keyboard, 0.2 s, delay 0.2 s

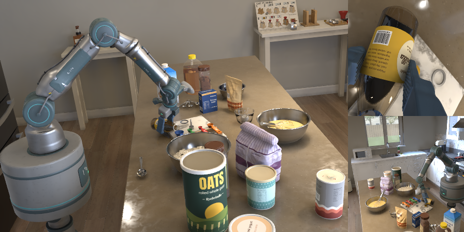R -101 799 1836, -11 86 49, 66 -31 69, 61. Base. Camera 853, -4 39 92, 100 10 0

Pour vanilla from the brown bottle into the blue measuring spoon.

> x11
